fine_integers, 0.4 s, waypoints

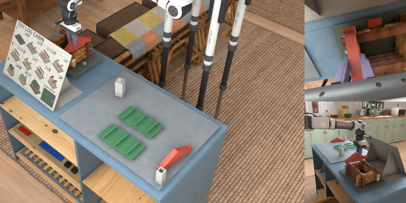R 673 -344 159, 0 2 -100, 6 -100 -2, 24. Base. Camera 1653 1036 1360, -55 -46 -70, -67 74 5
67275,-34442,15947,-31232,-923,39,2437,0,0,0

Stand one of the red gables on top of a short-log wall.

67263,-34317,15113,-31233,-920,48,0,6,-5,3
